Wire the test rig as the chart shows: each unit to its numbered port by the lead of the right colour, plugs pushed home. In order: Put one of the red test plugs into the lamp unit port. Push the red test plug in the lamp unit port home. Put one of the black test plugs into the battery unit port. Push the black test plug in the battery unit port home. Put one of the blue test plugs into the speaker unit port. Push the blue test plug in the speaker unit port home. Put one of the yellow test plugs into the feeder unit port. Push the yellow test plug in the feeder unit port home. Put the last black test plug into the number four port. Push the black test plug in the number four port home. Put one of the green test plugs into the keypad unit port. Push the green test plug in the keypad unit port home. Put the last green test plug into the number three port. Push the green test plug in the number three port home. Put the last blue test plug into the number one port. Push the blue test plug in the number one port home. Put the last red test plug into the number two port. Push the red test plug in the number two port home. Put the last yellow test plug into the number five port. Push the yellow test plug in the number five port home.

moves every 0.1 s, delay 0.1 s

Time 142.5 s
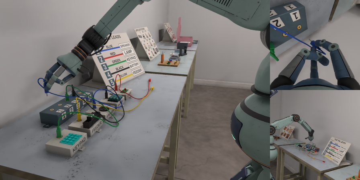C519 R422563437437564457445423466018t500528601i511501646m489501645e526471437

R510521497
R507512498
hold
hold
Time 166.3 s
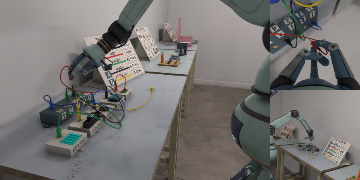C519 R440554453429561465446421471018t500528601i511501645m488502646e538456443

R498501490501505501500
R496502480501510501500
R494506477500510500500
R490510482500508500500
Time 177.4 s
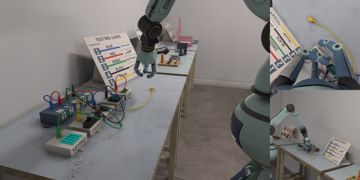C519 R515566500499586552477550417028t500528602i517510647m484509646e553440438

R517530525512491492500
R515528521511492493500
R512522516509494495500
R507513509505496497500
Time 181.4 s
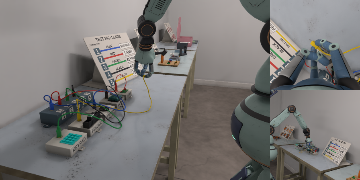C519 R511566500500593537464535413018t500528601i513501646m490500645e553442442

R479479470483507509500
R476480473483507509500
R474484477484507509500
R471486481484507510500
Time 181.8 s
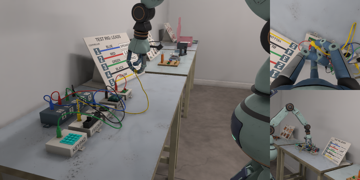C519 R501558488489598516451509413018t500528601i513501646m490500645e557437438

R468488485483507510500
R466491489483507510500
R463495493483507510500
R461498497484507510500
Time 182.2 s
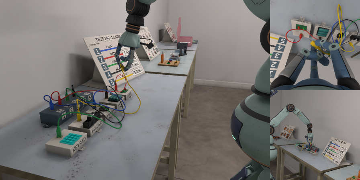C519 R487553481476597495443482420018t500528601i513501646m490500645e556439440

R458500501484507510500
R456501503484507510500
R456503504484507510500
R456503504484507510500
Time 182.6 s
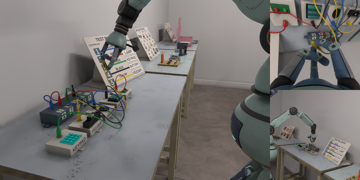C519 R468552481462589477439457433018t500528601i513501646m490500645e549448447

R456503503484507511500
R455503503484508511500
R456504504484508510500
R459506504485507510500
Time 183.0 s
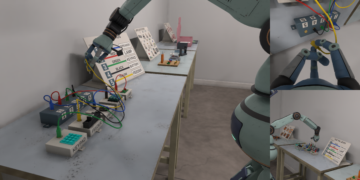C519 R448553482446576463441435452018t500528601i513501646m490500645e541463455

R469515502488505508500
R481525501492504506500
R493532499
R503533498
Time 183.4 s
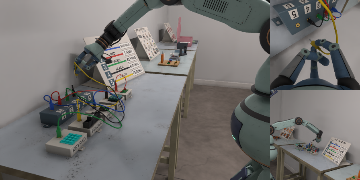C519 R437560483437564456445423467018t500528601i513501646m490500645e535479460

R509528497
R510521497
R507512498
hold
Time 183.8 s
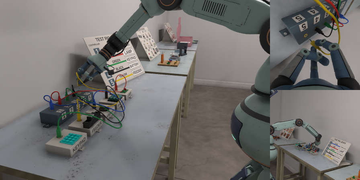C519 R440570482436564456445423467018t500528601i513501646m490500645e535483461

hold
hold
R499504500
R498509500499500499500
R498510500
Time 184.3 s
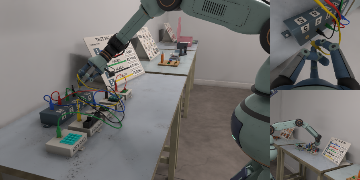C519 R440572482436564456445423467018t500528601i513501646m490500645e534484462

R499508500
R500507500
R501507500
R501508500
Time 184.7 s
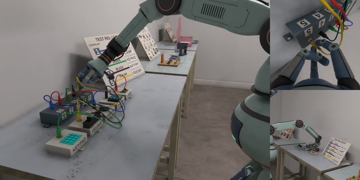C519 R439575482437564456445423468018t500528601i513501646m490501645e534487462

R500509500
R500507500
hold
hold
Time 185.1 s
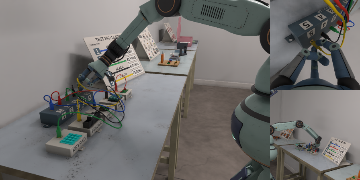C519 R440577482437564456445423468018t500528601i513503646m491503645e533489463

hold
Ri508505500m492505500
Ri508505499
Rt500500501i508504499m492504499
Ri506503500m491504499
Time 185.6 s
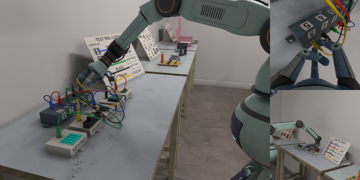C519 R440578482437564456445423468025t500528601i517506646m487506645e533489463

Ri500502501m495504501
Ri497502501m498503502
Rm501501502
hold
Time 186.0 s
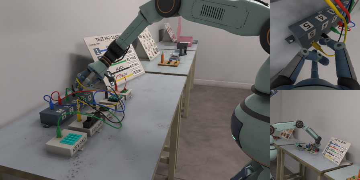C519 R440578482437564456445423468033t500528602i521509646m480510645e533489463

Ri499501500m502500501
hold
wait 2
R500495500504499497500
R499490499508498493500
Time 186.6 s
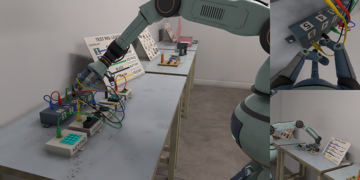C519 R440578482437564456445423468031t500528602i518511646m482510647e533489463

R499488498509498491500
R499490499508499492500
R500493500505499495500
hold
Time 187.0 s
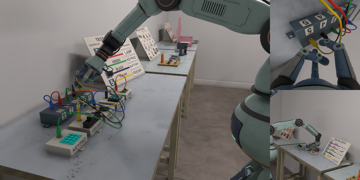C519 R440574481445575463438434458031t500528602i518511646m482510647e533483459

hold
hold
Ri491495500m510494499
hold
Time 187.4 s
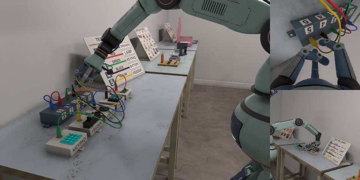C519 R440573481447577463437436457030t500528602i518510646m482510647e532482458

Ri490494499m511494498
Ri491495497m508496497
Ri489494496m510495496
Ri487493494m513493494
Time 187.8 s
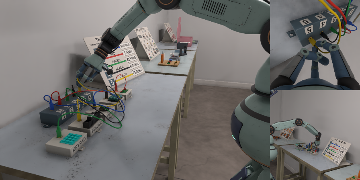C519 R440573481447576463437436457017t500528602i510505647m491504646e532482458

Rm514494493
Rm517496492
Rt500500498m519497490
Rm521499488
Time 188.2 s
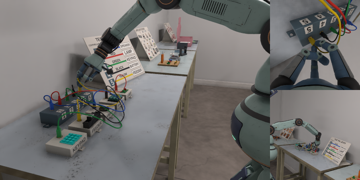C519 R440573481447576463437435457015t500528602i510502647m492502646e532482458

hold
hold
R500504499
R500508499
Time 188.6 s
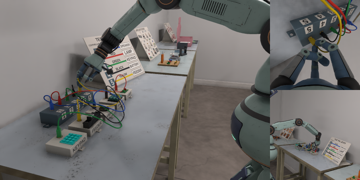C519 R440573482447576463437435457015t500528600i511502647m494503645e532482458

R500510500
R500512500t500500502m502497498
R500514499m502493497
R500515499m504489495
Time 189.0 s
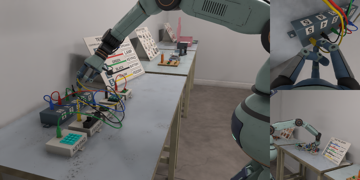C519 R440574482446576463438435457018t500528602i510506647m492507646e532483459

R499513499t500500499m510486492
Rt500500498m512486491
R499507499m513487491
R498504499
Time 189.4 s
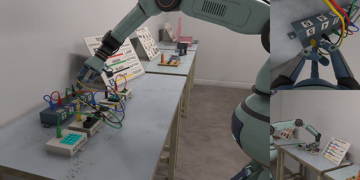C519 R440575481446576463438435457017t500528601i508505646m490504646e532484459

R498501499
R499500499
R499500499
R500501500
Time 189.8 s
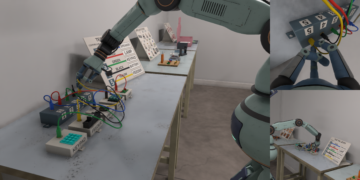C519 R439574481447576463437435456015t500528600i508500646m490500646e532484458

hold
Rt500500502m512506497
Rt500499500i506504500m497508499
Rt500500499i508504500m494508500
Ri509503499m492504499
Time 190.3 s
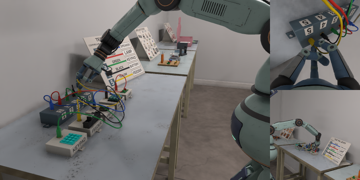C519 R439575481447576463437436457016t500528601i509501646m490502646e532484458

Ri509504499m490502499
Rt500500501i504505501m495502501
Ri500504502m499502502
Rt500500502i498503502m502502502
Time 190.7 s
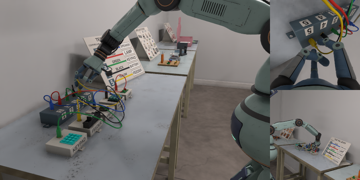C519 R439575481447576463437436457030t500528600i519506645m480507645e532484458

Rm503501501
Rm502501500
hold
hold
R504489503
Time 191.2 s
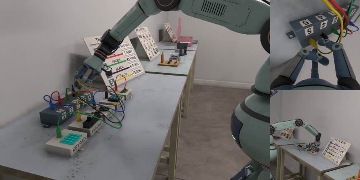C519 R439575481447576463437436457029t500528602i517509647m483509647e532484458

R508477506i499501500
R510467507
R511464506
R516461504
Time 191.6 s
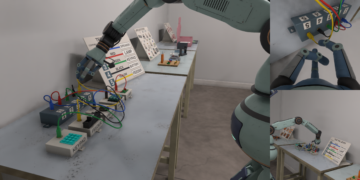C519 R443564483447576464437435457028t500528602i516510647m483509647e535477458

R523461501
R535469495
R543480489
R547486486
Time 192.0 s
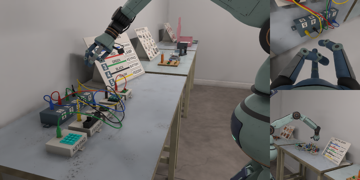C519 R455550482446576464437435457028t500528602i516510647m483509647e543461455

R548489486
R548489486
R548489486
R548489486
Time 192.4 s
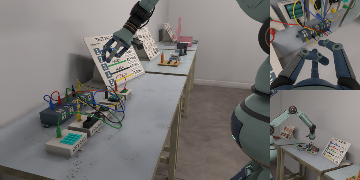C519 R475544476446576464437435457028t500528602i516510647m483509647e554445449

R549489486
R548490486
R546490487
R538491489
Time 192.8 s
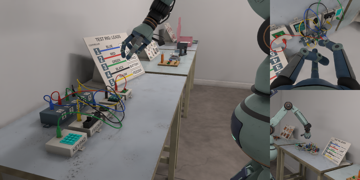C519 R496540470446576464437435457028t500528602i516510647m483509647e566434443

R528494491
R515497495
R505500499
hold
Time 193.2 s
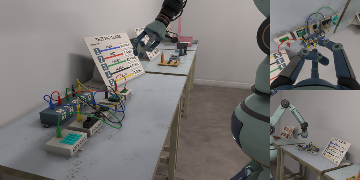C519 R506537466446576464437435457028t500528602i516510647m483509647e573429438

hold
hold
hold
hold
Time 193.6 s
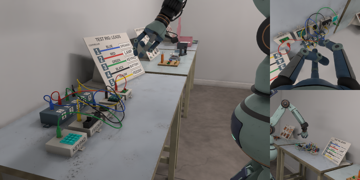C519 R506537466447576463437435457028t500528602i516510647m483509647e573429438

hold
hold
hold
hold
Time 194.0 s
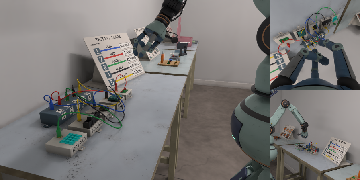C519 R506537466447576463437435457028t500528602i516510647m483509647e573429438

done
